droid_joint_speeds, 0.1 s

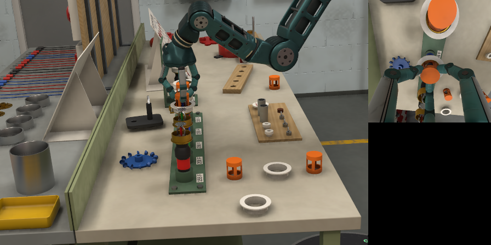R joints -21 27 100 -24 -94 -152, 534 124 169, 1 -2 -100, -96 29 -1, 33, tips 0 -24 151, 23 13 151, -21 12 150. Torso joints 697. Base. Camera 346 1665 668, 11 -93 -35, -99 -9 -7

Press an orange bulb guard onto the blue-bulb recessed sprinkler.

[-0.01, 0.03, 0.14, -0.01, -0.15, -0.06, 0.88, 0.000, 0.000, 0.000, 0.000, 0.000, 0.000, 0.000, 0.000, 0.000, 0.000, 0.000, 0.000, 0.00]
